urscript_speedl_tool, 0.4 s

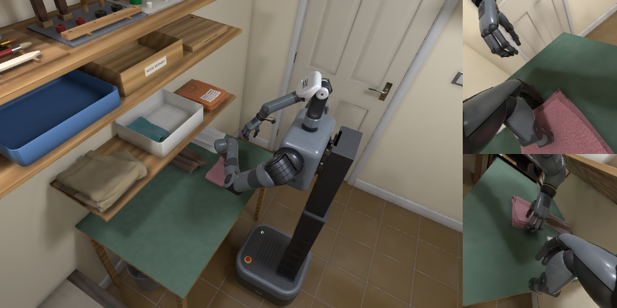R 213 1269 1431, -1 100 1, -90 0 -44, 36, tips 17 20 124, 26 73 124, 6 73 124, -15 73 121. L 72 1339 1255, -6 99 -11, -49 -12 -86, 61, tips 17 -8 124, 27 -85 125, 6 -86 124, -16 -86 121. Base. Camera 1365, 5 71 70, 100 -7 0

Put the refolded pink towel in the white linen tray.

speedl(in_tool([0.000, 0.000, 0.000, 0.00, 0.00, 0.00]), a=5) # right
rq_move(157) # right
set_thumb([0.000, 0.000, 0.000]) # right
set_index([0.000, 0.000, 0.000]) # right
set_middle([0.000, 0.000, 0.000]) # right
set_ring([0.000, 0.000, 0.000]) # right
speedl(in_tool([0.000, -0.002, 0.005, 0.00, 0.00, 0.00]), a=5) # left
rq_move(92) # left
set_thumb([0.000, 0.000, 0.000]) # left
set_index([0.000, 0.000, 0.000]) # left
set_middle([0.000, 0.000, 0.000]) # left
set_ring([0.000, 0.000, 0.000]) # left
set_base([0.000, 0.000, 0.000])
